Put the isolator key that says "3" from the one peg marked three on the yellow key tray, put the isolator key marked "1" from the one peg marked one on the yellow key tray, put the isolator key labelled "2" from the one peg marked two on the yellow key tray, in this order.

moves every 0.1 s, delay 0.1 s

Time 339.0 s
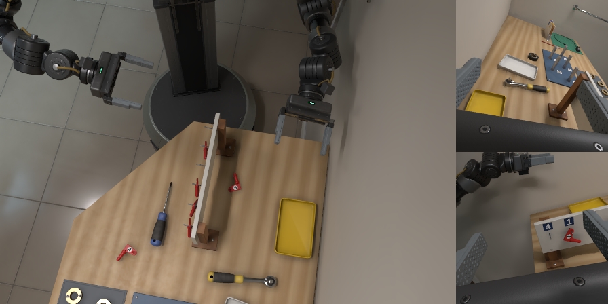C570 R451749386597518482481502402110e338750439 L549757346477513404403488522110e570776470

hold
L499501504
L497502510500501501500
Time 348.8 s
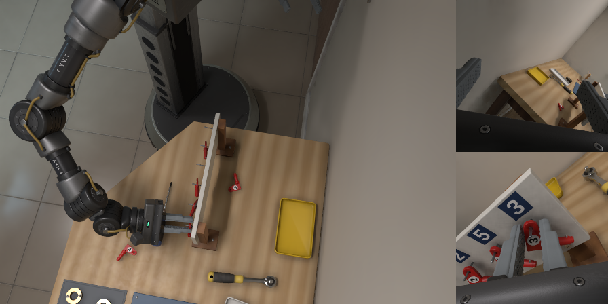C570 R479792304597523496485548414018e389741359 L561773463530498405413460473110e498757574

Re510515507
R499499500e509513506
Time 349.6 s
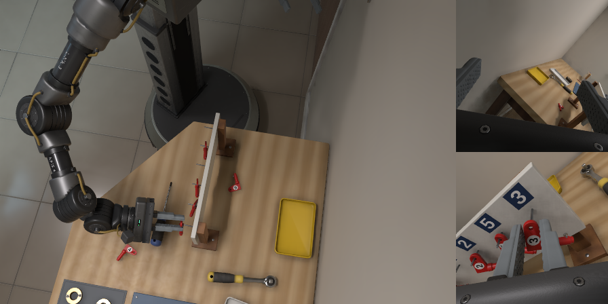C570 R471791305597524496484548413018e386744366 L561773463530498405412460473110e498757574

R489464505497502510500
R499454505497502511500
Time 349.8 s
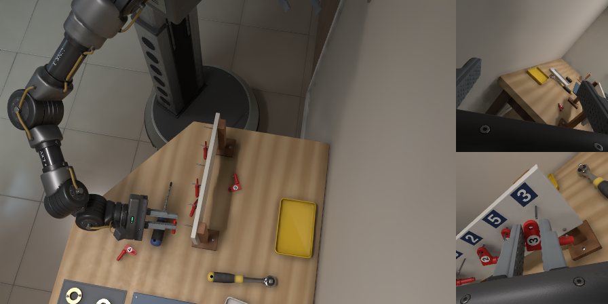C570 R468787306596528495482546413018e383742367 L561773463530498405412460473110e498757574

R511450504496502512500e486483502
R523452503496501513500e496484490
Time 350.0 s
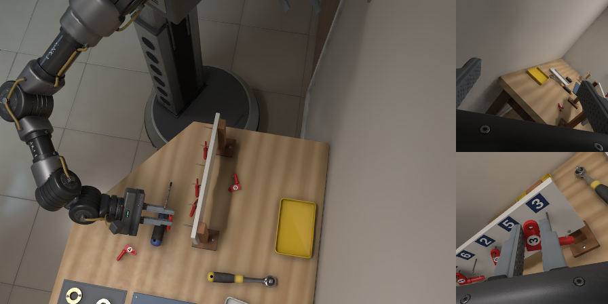C570 R468775307592538492476541412018e377736369 L561773463530498405412460473110e498757574

R535461502497502513500e505484477
R545473501497502513500
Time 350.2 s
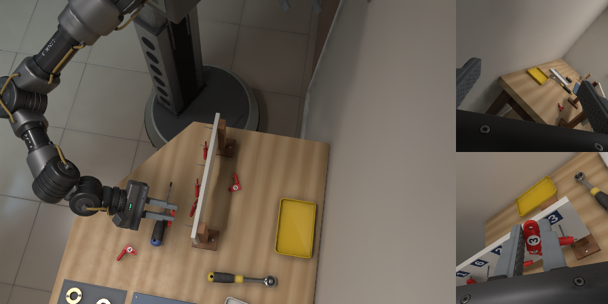C570 R473766308588546490471536411018e378733365 L561773464530498405412460473110e498757574

R551487500497502513500
R553499500497501513500
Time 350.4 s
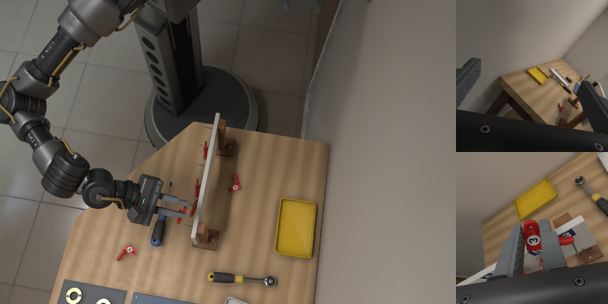C570 R480762308585552488468533411018e379731361 L561773463530498405413460473110e498757574

R548510500497502512500
R543517500497502511500e538494465
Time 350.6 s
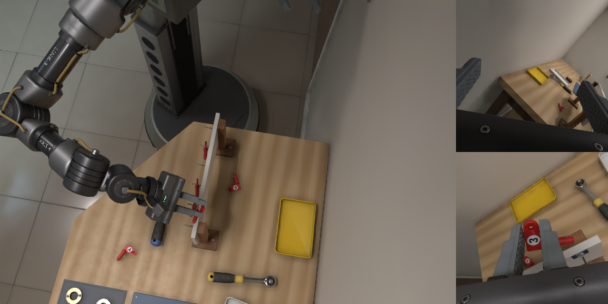C570 R494762308578561486463527411018e389725347 L561773463531498405413460473110e498757574

R542523500497502511500e545509472
R542527500497502511500e553519477
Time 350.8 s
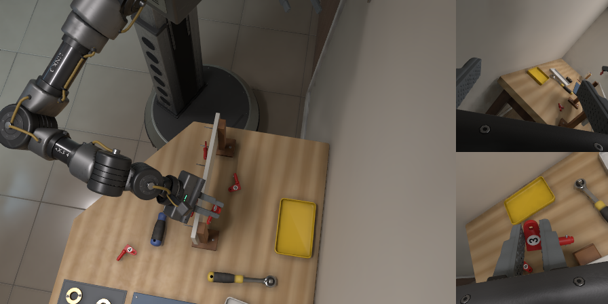C570 R502766308573566483460522411018e397726342 L561773463531499405413460473110e498757574

R543532500498502512500e558523481
R543535501498501513500e564527486
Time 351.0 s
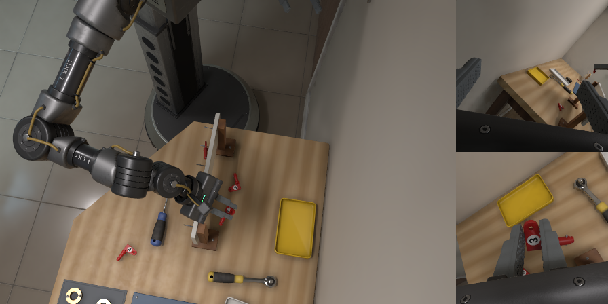C570 R511772308567572481457517411018e409731338 L561773463530498405413460473110e498757574

R543536502497501514500
R542537502497502514500
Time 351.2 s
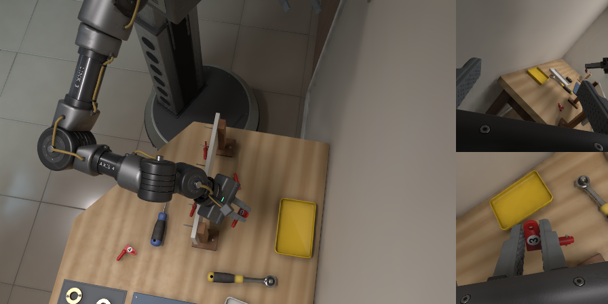C570 R519779308560577479455511412018e422736336 L561773463531499405413460473110e498757574

R541538502497502514500
R540540502498502513500
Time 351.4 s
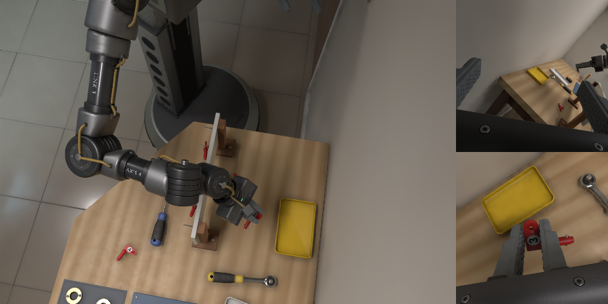C570 R528787308552582477453505412018e436741335 L561773463531499405413460473110e498757574

R539540502498502512500
R539540502498502512500
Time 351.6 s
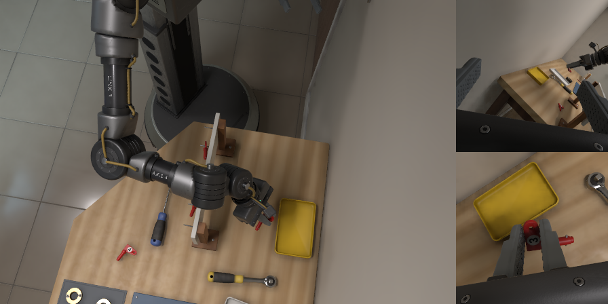C570 R536795308544586475451500413018e448743337 L561773463531499405413460473110e498757574

R536537503498502510500
R532533503498502507500
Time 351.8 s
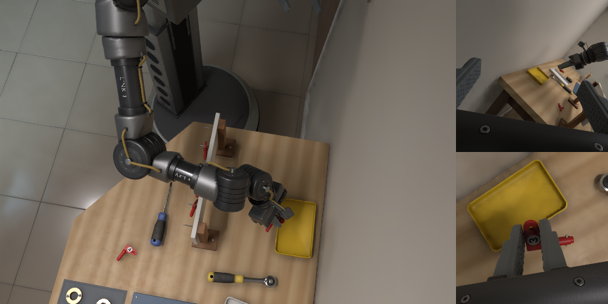C570 R544803308536589474451494413018e460745339 L561773463531499405413460473110e498757574

R524526502499502504500
R516518501500501502500
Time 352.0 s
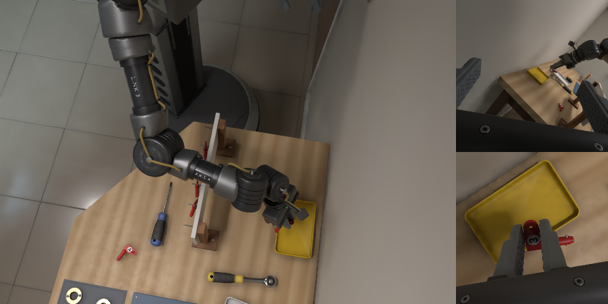C570 R551809309532591472450491414018e467745341 L561773463531499405413460473110e498757574

R509510500500501501500
hold
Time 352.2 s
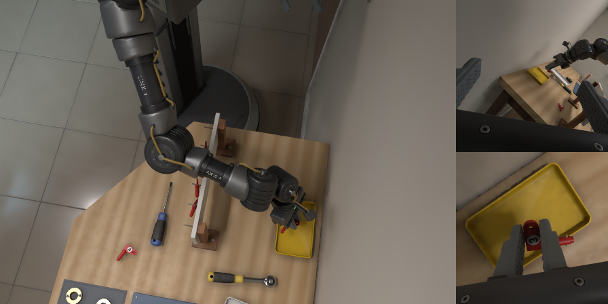C570 R554812309531591472450491414018e470745342 L561773463530498405413460473110e498757574

hold
R500501501
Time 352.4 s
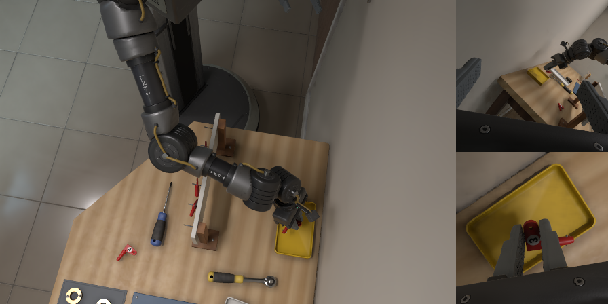C570 R554813309530591472449490414018e470745342 L561773463530498405413460473110e498757574

R500505500
R500510500
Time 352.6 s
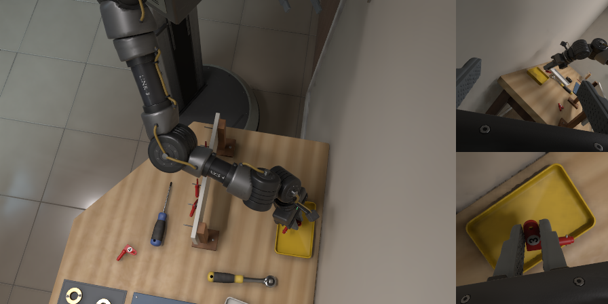C570 R554813309530591472449490414018e470745342 L561773463530498405413460473110e498757574

R500517499
R501522499
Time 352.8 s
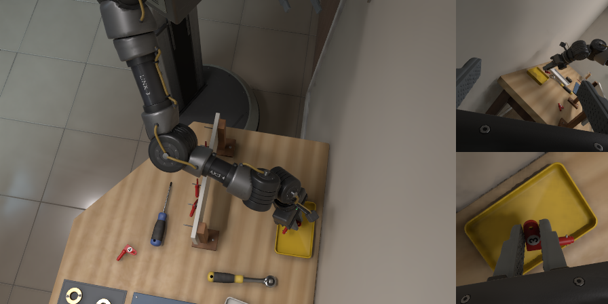C570 R554815309530591472449490414018e470746343 L561773463530498405413460473110e498757574

R501523500
R500520500
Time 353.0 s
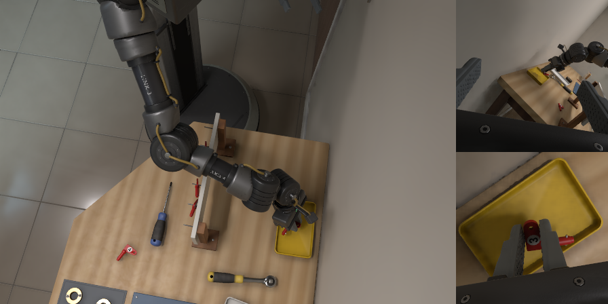C570 R554820308530591472449490414018e472747344 L561773463530498405413460473110e498757574

R500515500
R500510500500500500513
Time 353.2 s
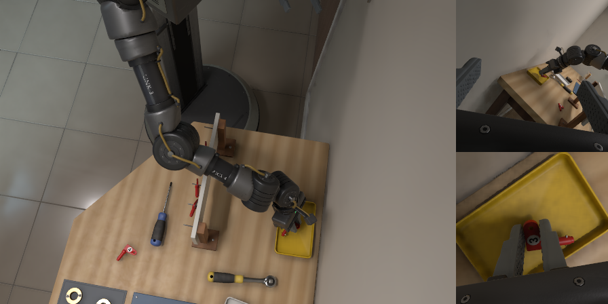C570 R554824308530591472449490414018e472748345 L561773463530498405413460473110e498757574

R500505500
hold
